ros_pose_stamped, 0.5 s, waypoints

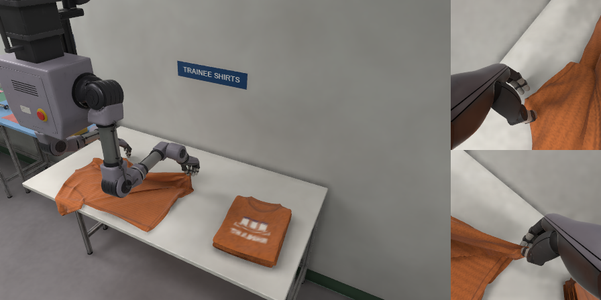R 411 -295 918, 0 0 -100, 100 0 0, 0, tips 14 45 121, 21 58 125, 5 59 125, -11 53 122, -30 54 109. L 465 202 833, 0 0 -100, -90 44 0, 46, tips 15 -16 125, 23 -77 125, 5 -77 125, -14 -77 122, -35 -78 109. Base. Camera -691 -1053 1900, 76 38 -53, 46 -89 2
right_pose: {position: {x: 0.4113, y: -0.2946, z: 0.9178}, orientation: {x: 0.708, y: 0.706, z: -0.001, w: 0.001}}
right_gripper: {position: 0.0000}
right_thumb: {thumb_x: 0.0139, thumb_y: 0.0454, thumb_z: 0.1214}
right_index: {index_x: 0.0214, index_y: 0.0576, index_z: 0.1247}
right_middle: {middle_x: 0.0050, middle_y: 0.0587, middle_z: 0.1254}
right_ring: {ring_x: -0.0113, ring_y: 0.0533, ring_z: 0.1217}
right_little: {little_x: -0.0295, little_y: 0.0540, little_z: 0.1094}
left_pose: {position: {x: 0.4651, y: 0.2020, z: 0.8327}, orientation: {x: -0.527, y: 0.850, z: -0.002, w: 0.001}}
left_gripper: {position: 0.0457}
left_thumb: {thumb_x: 0.0147, thumb_y: -0.0164, thumb_z: 0.1247}
left_index: {index_x: 0.0232, index_y: -0.0769, index_z: 0.1255}
left_middle: {middle_x: 0.0050, middle_y: -0.0773, middle_z: 0.1254}
left_ring: {ring_x: -0.0135, ring_y: -0.0774, ring_z: 0.1216}
left_little: {little_x: -0.0345, little_y: -0.0779, little_z: 0.1093}
base: {forward: 0.0000, left: 0.0000, turn_left: 0.000}

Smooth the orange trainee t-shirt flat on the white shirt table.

right_pose: {position: {x: 0.4112, y: -0.2950, z: 0.9180}, orientation: {x: 0.708, y: 0.706, z: -0.001, w: 0.001}}
right_thumb: {thumb_x: 0.0189, thumb_y: 0.0666, thumb_z: 0.1105}
right_index: {index_x: 0.0204, index_y: 0.0426, index_z: 0.1186}
right_middle: {middle_x: 0.0050, middle_y: 0.0502, middle_z: 0.1219}
right_ring: {ring_x: -0.0116, ring_y: 0.0542, ring_z: 0.1218}
right_little: {little_x: -0.0297, little_y: 0.0539, little_z: 0.1094}
left_pose: {position: {x: 0.4648, y: 0.2019, z: 0.8264}, orientation: {x: -0.527, y: 0.850, z: -0.002, w: 0.001}}
left_gripper: {position: 0.0456}
left_thumb: {thumb_x: 0.0148, thumb_y: -0.0168, thumb_z: 0.1242}
left_index: {index_x: 0.0231, index_y: -0.0771, index_z: 0.1255}
left_middle: {middle_x: 0.0050, middle_y: -0.0770, middle_z: 0.1253}
left_ring: {ring_x: -0.0134, ring_y: -0.0776, ring_z: 0.1216}
left_little: {little_x: -0.0344, little_y: -0.0781, little_z: 0.1093}
base: {forward: -0.0001, left: 0.0000, turn_left: 0.000}
